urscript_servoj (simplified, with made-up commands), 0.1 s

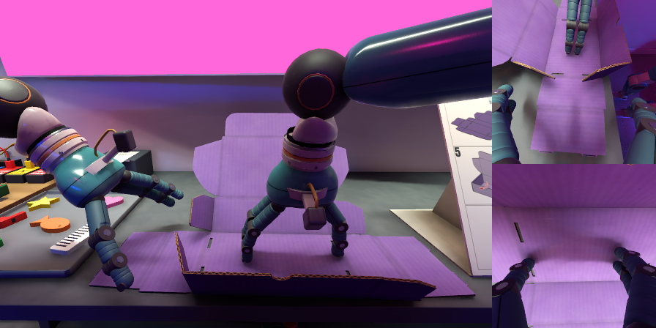R joints 85 41 -79 93 71 -75 -18, 510 -70 19, 19 2 -98, -2 100 2, 120, tips 0 -69 145, 12 68 147, -12 68 147. L joints 68 62 -66 90 116 -52 24, 504 127 51, 3 -67 -74, -100 2 -6, 126, tips 0 91 136, 12 -91 137, -12 -91 136. Torso joints 470. Base. Head 0 17. Camera 200 0 246, 96 0 -30, 0 -100 0
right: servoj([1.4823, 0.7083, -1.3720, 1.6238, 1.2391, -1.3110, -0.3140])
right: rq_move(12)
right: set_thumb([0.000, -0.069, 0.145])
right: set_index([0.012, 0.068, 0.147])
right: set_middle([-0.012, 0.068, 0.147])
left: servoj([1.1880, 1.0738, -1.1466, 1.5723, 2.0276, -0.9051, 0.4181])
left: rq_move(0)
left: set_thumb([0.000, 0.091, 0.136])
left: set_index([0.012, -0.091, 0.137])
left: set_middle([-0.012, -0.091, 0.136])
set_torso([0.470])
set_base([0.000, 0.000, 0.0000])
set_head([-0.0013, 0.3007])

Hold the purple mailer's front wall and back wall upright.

right: servoj([1.4698, 0.7044, -1.3838, 1.6221, 1.2307, -1.3053, -0.3076])
right: rq_move(42)
right: set_thumb([0.000, -0.062, 0.148])
right: set_index([0.012, 0.054, 0.150])
left: servoj([1.1497, 1.0443, -1.1072, 1.5078, 2.0909, -0.9168, 0.3424])
left: set_thumb([0.000, 0.102, 0.125])
left: set_index([0.012, -0.103, 0.129])
left: set_middle([-0.012, -0.103, 0.129])
set_torso([0.469])
